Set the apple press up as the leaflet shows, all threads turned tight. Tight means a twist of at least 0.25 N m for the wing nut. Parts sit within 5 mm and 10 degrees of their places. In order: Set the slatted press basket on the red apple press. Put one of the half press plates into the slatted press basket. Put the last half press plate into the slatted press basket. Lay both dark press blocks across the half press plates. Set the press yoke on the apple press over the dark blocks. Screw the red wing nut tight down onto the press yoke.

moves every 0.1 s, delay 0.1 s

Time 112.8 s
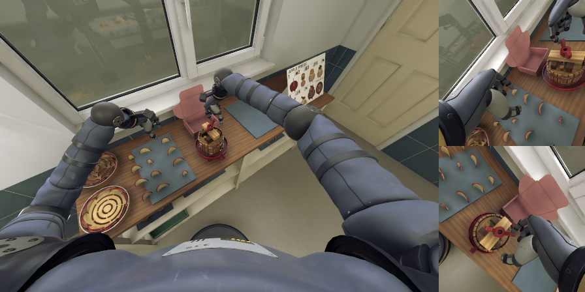C555 R498627380526594477430534562038t515511624i515584626m506543574r490540566l479539559e558569319 L434617353514599500499500400028t515483624i515424626m506456574r490460566l479461560e387603267

R508500462499498500500i500497499
R490500462499498500500
R473500471499498500500i501496500
R463500485500498500500
R461501503500498500500
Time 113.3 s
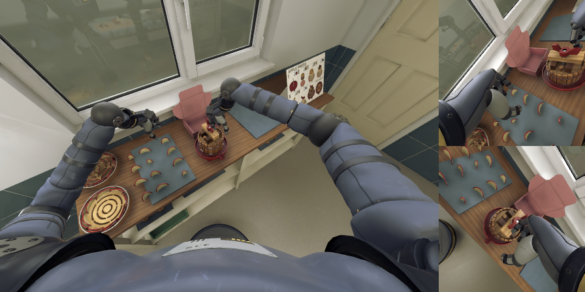C555 R499627363526594478427534560037t515511624i514582625m506543574r490540566l479539559e571574317 L434617353514599500499500400028t515483624i515424626m506456574r490460566l479461560e387603267

R466501519
R481501529499499500500
R496501532500499500500i500503500
R507501527i500504500
R511500518501501500500i500504501
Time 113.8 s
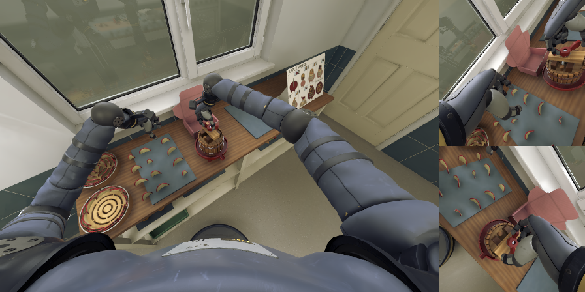C555 R486628372527594478426535558035t515511624i516579625m506543574r490540566l479539559e552571319 L434617353514599500499500400028t515483624i515424626m506456574r490460566l479461560e387603267

R510501509503506503500i500504501
R507502502506512506500i499503500e527505500
R506504498509515509500
R505504497512514511500
R504505496514511512500i499500500
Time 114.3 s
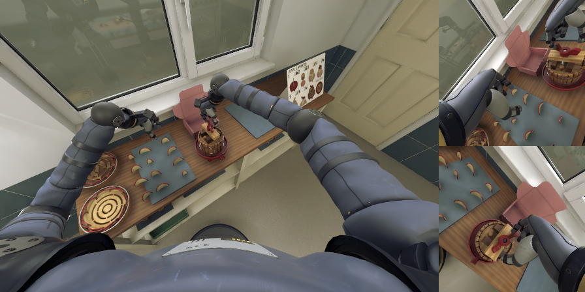C555 R489629377516597483433524570038t515511624i516584626m506543574r490540566l479539559e560573318 L434617353514599500499500400028t515483624i515424626m506456574r490460566l479461560e387603267

R503505496513508511500i499499500
R502503498508505507500
Ri499498500
Ri500497500
hold
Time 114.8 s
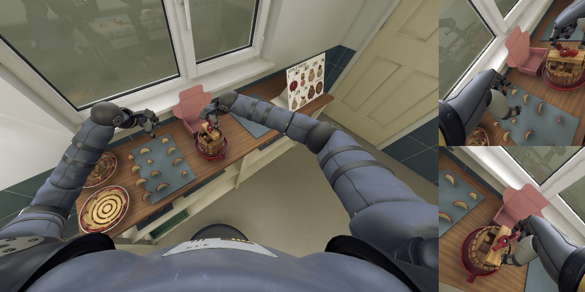C555 R490631376500600499441500581038t515511624i515584626m506543574r490540566l479539559e572579314 L434617353514599500499500400028t515483624i515424626m506456574r490460566l479461560e387603267

R500500499
R499500498500504500500i500498500
R497500498500509500500
R498500499500516500500
R499500499500523500500
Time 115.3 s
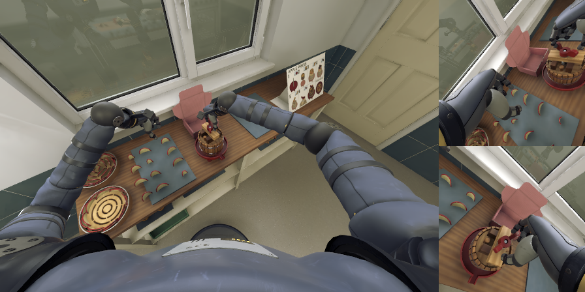C555 R489631376500600499446501584037t515511624i515583626m506543574r490540566l479539559e571580314 L434617353514599500499500400028t515483624i515424626m506456574r490460566l479461560e387603267

R500500500500526500500
R501500500500527500500
R502500500500527499500e482502501
R501500499500526499500i499499499
R500500499500525499500
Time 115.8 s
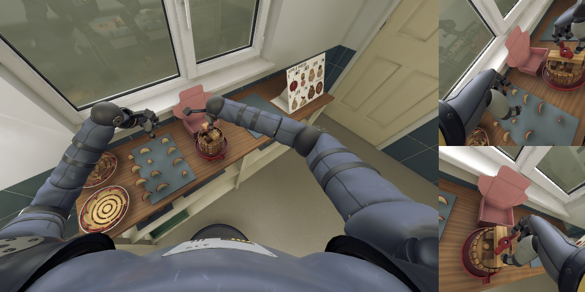C555 R489631376499600499490501599037t515511624i515582626m506543574r490540566l479539559e564582314 L434617353514599500499500400028t515483624i515424626m506456574r490460566l479461560e387603267

R501501499500524500500
R501500499500522500500
R502500499500520499500i499499500e482497501
R503500499500518499500
R503500499500516500500i498499500e486494502
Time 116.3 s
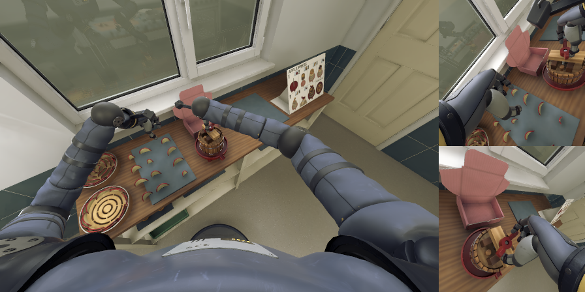C555 R488631376499600500532500595037t515511624i516582625m506543574r490540566l479539559e553583314 L434617353514599500499500400028t515483624i515424626m506456574r490460566l479461560e387603267

R503500499499514500500e488491503
R503500499499513499500i497499500e489487504
R503500499500512499500i496499500e490487504
R504500499500511500500t504500500e492490503
R504500498499509500500i495499500e494492502
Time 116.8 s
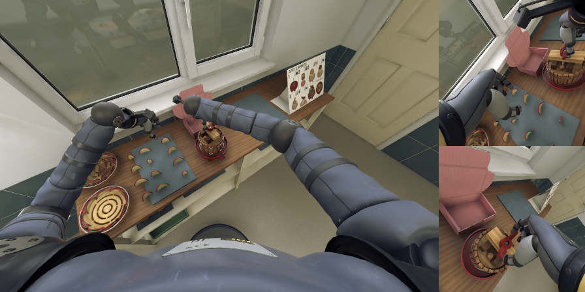C555 R488631376500600500554500584037t512511624i517582625m506543574r490540566l479539559e547578316 L434617353514599500499500400028t515483624i515424626m506456574r490460566l479461560e387603267

R504500498499506500500t506501500e495494502
R504500498499505500500e496494502
R504500498499506500500t507502500i494500499e496497500
R504500498499506499500t508502500
R504500497499505499500
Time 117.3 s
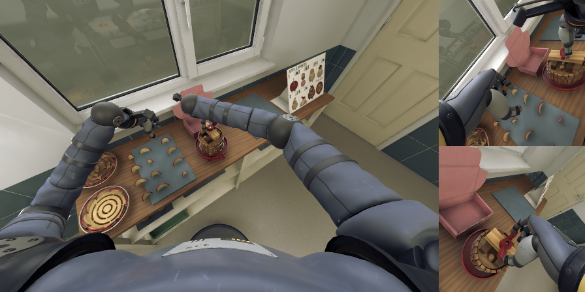C555 R488631376499600500561500579037t511510624i517581626m506543574r490540566l479539559e544575316 L434617353514599500499500400028t515483624i515424626m506456574r490460566l479461560e387602266

R501499499500499500500t509502501
R502499499500499501500t509502501i493500499
Rt510502501
Rt511503500
hold
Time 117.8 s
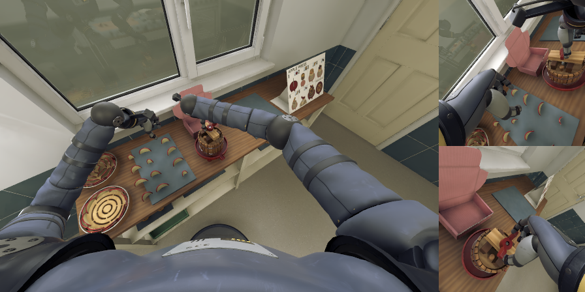C555 R487631376499600501561500579037t512511624i515582625m506543574r490540566l479539559e544575316 L434617353514599500499500400028t515483624i515424626m506456574r490460566l479461560e387603266

R502499499500500500500t512498500i494505499
R502498499500493500500t513487501i494515499
R502496499500487500500t514483500i494519498
R502489499499491500500t512483499i496519497
R501483499500497500500t505490498i499509498
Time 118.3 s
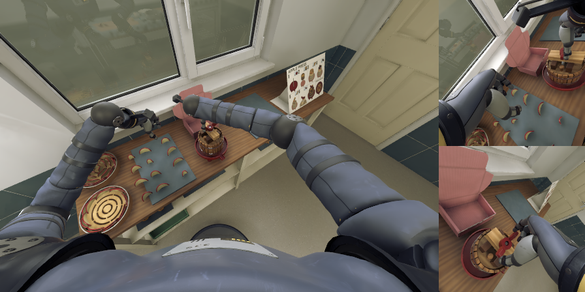C555 R488630376499600501551500586054t520500625i511595625m506543574r490540566l479539559e548575317 L434617353514599500499500400028t515483624i515424626m506456574r490460566l479461560e387603267

R505479500501501501500t493499500i503498501
R513478499502504503500t490504500i504494502
R532482498504508508500t491505501i504494502e538497502
R548488498507512511500e555503496
R555491497509514512500t498501500e558507491
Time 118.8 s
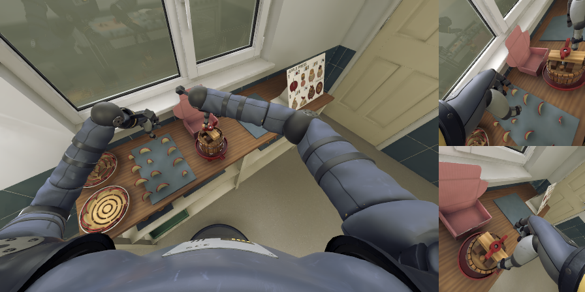C555 R495620376494600504554500584060t517496624i514598625m506543574r490540566l479539559e559572318 L434617353514599500499500400028t515483624i515424626m506456574r490460566l479461560e388603267

R551491496509513512500
R538493497507510509500
R525495499505507505500
R512498500502504502500
hold
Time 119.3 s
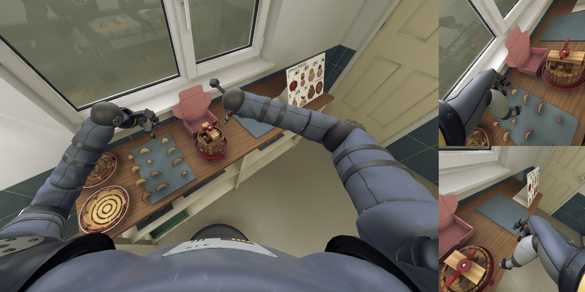C555 R517615375478595522571500571058t515497624i515597625m506543574r490540566l479539559e582576313 L434617353514599500499500400028t515483624i515424626m506456574r490460566l479461560e387603267

hold
hold
hold
hold
hold
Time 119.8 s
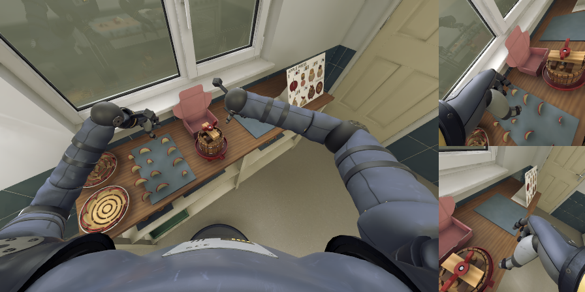C555 R518615375478595522571500570059t515497624i515597625m506543574r490540566l479539559e583576312 L434617353514599500499500400028t515483624i515424626m506456574r490460566l479461560e387603267

hold
hold
hold
hold
hold
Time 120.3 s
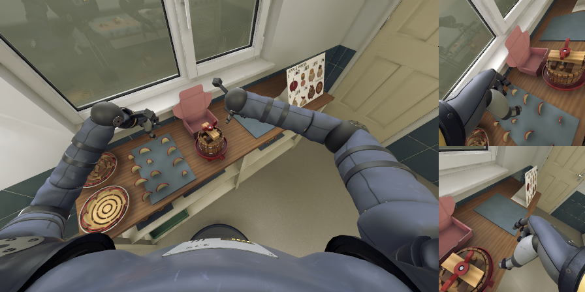C555 R518615375478595522571500570059t515497624i515597625m506543574r490540566l479539559e583576312 L434617353514599500499500400028t515483624i515424626m506456574r490460566l479461560e387603267

done
